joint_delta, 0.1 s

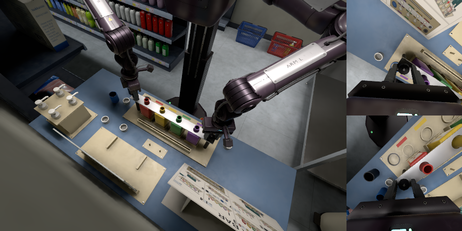R joints 91 23 -121 99 -60 -3 20, 429 -87 126, 0 0 -100, 57 82 0, 38. L joints 81 62 -108 100 -65 -8 -23, 431 321 126, 0 0 -100, 50 -87 0, 38. Torso joints 891. Base. Camera 765 307 719, -48 -25 -84, -53 85 4

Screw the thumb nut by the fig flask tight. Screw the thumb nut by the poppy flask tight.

R530482458506536520262500 L484504521499495496752500 B500500500
